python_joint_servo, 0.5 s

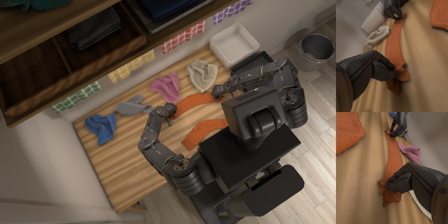R joints 51 41 -112 69 -23 7 86, 447 -214 816, 0 0 -100, 59 81 0, 0, tips 12 34 105, 19 43 106, 1 42 106, -11 38 102, -24 40 92. L joints 44 16 -87 45 107 -26 -68, 505 58 815, 1 -1 -100, -37 93 -1, 0, tips 14 -34 105, 18 -46 106, 5 -44 106, -10 -38 102, -23 -40 92. Torso joints 935. Base. Camera -42 253 2288, 36 -11 -93, -51 -85 -10
right.servo_j([0.896, 0.723, -1.953, 1.202, -0.406, 0.114, 1.493])
right.gripper.move(0.000)
right.move_thumb(0.012, 0.034, 0.105)
right.move_index(0.019, 0.043, 0.106)
right.move_middle(0.001, 0.042, 0.106)
right.move_ring(-0.011, 0.038, 0.102)
right.move_little(-0.024, 0.040, 0.092)
left.servo_j([0.768, 0.283, -1.513, 0.781, 1.866, -0.461, -1.183])
left.gripper.move(0.000)
left.move_thumb(0.014, -0.034, 0.105)
left.move_index(0.018, -0.046, 0.106)
left.move_middle(0.005, -0.044, 0.106)
left.move_ring(-0.010, -0.038, 0.102)
left.move_little(-0.023, -0.040, 0.092)
torso.move(0.935)
base.move(0.000, 0.000, 0.000)

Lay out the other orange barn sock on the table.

right.servo_j([1.020, 0.860, -2.116, 1.527, -0.403, -0.054, 1.510])
right.move_thumb(0.018, 0.071, 0.084)
right.move_index(0.015, 0.021, 0.095)
right.move_middle(0.004, 0.032, 0.100)
right.move_ring(-0.011, 0.039, 0.102)
right.move_little(-0.023, 0.040, 0.092)
left.servo_j([0.947, 0.475, -1.884, 1.274, 1.482, -0.260, -0.509])
left.move_thumb(0.018, -0.069, 0.085)
left.move_index(0.016, -0.026, 0.096)
left.move_middle(0.004, -0.032, 0.100)
left.move_ring(-0.011, -0.039, 0.102)
left.move_little(-0.023, -0.039, 0.092)
